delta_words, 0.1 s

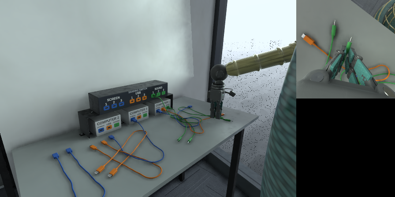R 363 386 906, 2 100 0, -59 1 -81, 9. Camera 430, -1 30 95, 100 2 0

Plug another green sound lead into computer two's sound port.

R left 10 up 24 near 11 tipnear 1 cw 9 close 9
